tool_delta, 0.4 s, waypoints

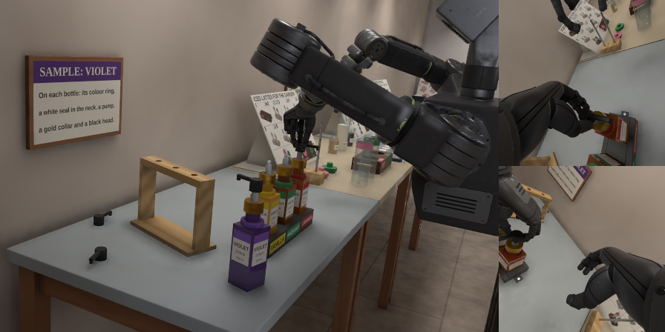R 223 158 1383, 0 100 0, -98 0 19, 46, tips 12 10 104, 20 69 105, 5 69 105, -9 33 55, -18 33 50. L 149 237 1234, 0 100 0, 38 0 -93, 16, tips 12 -24 104, 21 -53 106, 5 -53 105, -8 -36 47, -19 -35 43. Base. Camera 1249, 2 24 97, 100 -9 0

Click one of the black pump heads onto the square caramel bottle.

R500500500500500500501t500500500i500499500m500499500r500500500l500500499 L500500500500500500514t500507500i499492500m500493500r500501502l500500500 B500500500
